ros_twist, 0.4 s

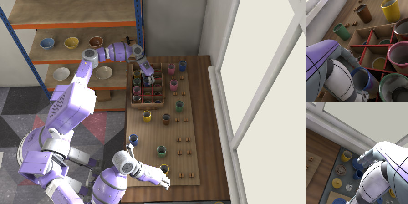R 555 -174 357, 0 0 -100, 100 0 0, 96, tips 15 -12 123, 21 106 124, 4 106 125, -13 107 122. L 396 572 89, 0 0 -100, -79 61 0, 44, tips 16 -17 124, 23 -77 126, 6 -76 126, -10 -43 56. Base. Camera 632 -547 1506, -10 55 -83, 99 15 -2

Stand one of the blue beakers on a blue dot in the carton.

right_twist: {linear: {x: 0.000, y: 0.000, z: 0.000}, angular: {x: 0.00, y: 0.00, z: 0.00}}
right_gripper: {position: 0.096}
right_thumb: {thumb_x: 0.000, thumb_y: 0.000, thumb_z: 0.000}
right_index: {index_x: 0.000, index_y: 0.000, index_z: 0.000}
right_middle: {middle_x: 0.000, middle_y: 0.000, middle_z: 0.000}
right_ring: {ring_x: 0.000, ring_y: 0.000, ring_z: 0.000}
left_twist: {linear: {x: 0.000, y: 0.001, z: -0.016}, angular: {x: 0.00, y: 0.00, z: 0.00}}
left_gripper: {position: 0.029}
left_thumb: {thumb_x: -0.001, thumb_y: 0.014, thumb_z: 0.004}
left_index: {index_x: 0.001, index_y: -0.007, index_z: 0.001}
left_middle: {middle_x: 0.000, middle_y: -0.008, middle_z: 0.001}
left_ring: {ring_x: 0.000, ring_y: 0.000, ring_z: 0.000}
cmd_vel: {linear: {x: 0.000, y: 0.000}, angular: {z: 0.000}}
